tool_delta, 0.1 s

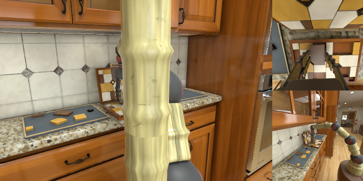R -75 290 1025, 0 100 0, 85 0 53, 54. Base. Camera 351, 0 23 97, 100 2 0

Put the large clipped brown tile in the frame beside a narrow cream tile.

R505510501499500501495 B500500500
